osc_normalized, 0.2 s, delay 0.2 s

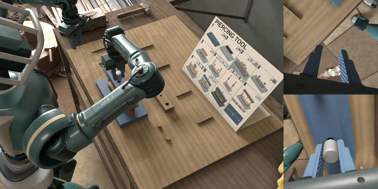R 433 -24 172, 0 0 -100, 96 -28 0, 24. L 392 201 230, 0 0 -100, -97 -25 0, 31. Base. Camera -82 -723 1065, 44 48 -76, 73 -68 -1

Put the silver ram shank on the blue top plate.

[0.001, 0.000, -0.011, 0.000, 0.000, 0.000, 1.00, 0.000, 0.000, 0.000, 0.000, 0.000, 0.000, 0.44, 0.000, 0.000, 0.000]
